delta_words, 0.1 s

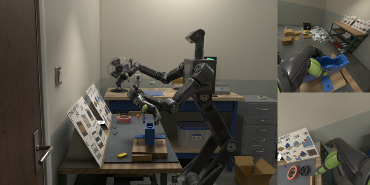R -137 290 2251, -9 59 -80, -94 22 26, 96, tips 15 -12 123, 21 106 124, 4 106 125, -13 107 122, -28 104 102. L 67 386 1343, -5 69 -72, -100 2 8, 43, tips 16 -17 125, 22 -75 125, 4 -75 125, -12 -75 122, -28 -88 110. Base. Camera 556, 0 17 99, 100 -2 0

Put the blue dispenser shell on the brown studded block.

R right 0 tipaway 0t500500500 L right 1 down 4 near 1 tipnear 1 close 15t500468491i500518496m500509498r500505500l500496499 B500500500
